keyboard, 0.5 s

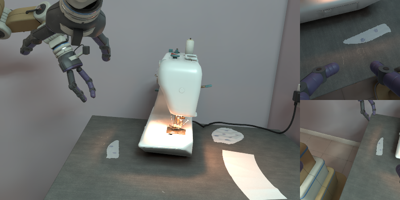R -148 76 660, -28 55 78, 95 4 31, 126, tips 0 -74 146, 0 74 147. L -177 258 1107, 56 82 -15, -30 3 -95, 43, tips 0 36 147, 0 -23 147. Camera 403, 2 23 97, 100 -8 0

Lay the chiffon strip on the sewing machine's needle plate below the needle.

R> d1 s1 L> d36 f41 s29 k2 q16 j4 x22 thumb 0 -10 -1 index 0 0 -1
